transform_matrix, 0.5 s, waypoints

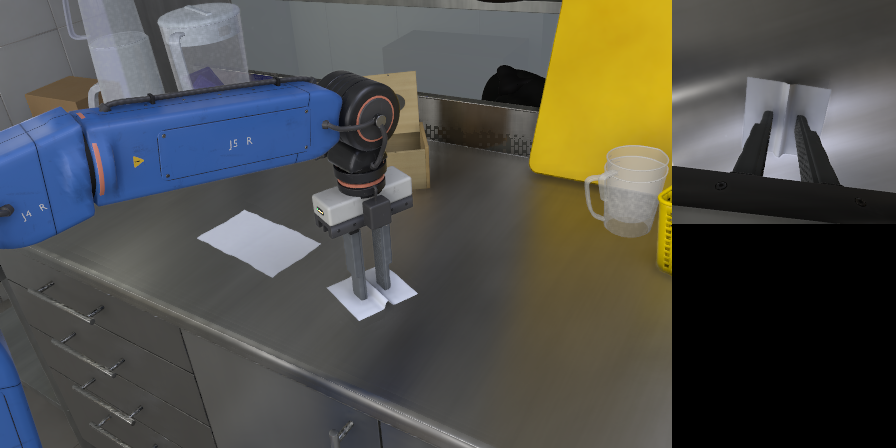R 787 -202 863, 0 1 -100, 94 -35 0, 29. Camera 221 -695 1432, 61 59 -52, 64 -76 -11
matrix: 0.348 0.937 0.003 0.787 0.937 -0.348 0.007 -0.202 0.008 0.001 -1.000 0.863; gripper: 0.029

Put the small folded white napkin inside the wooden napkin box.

matrix: 0.358 0.934 0.012 0.787 0.934 -0.358 0.002 -0.202 0.006 0.011 -1.000 0.861; gripper: 0.013
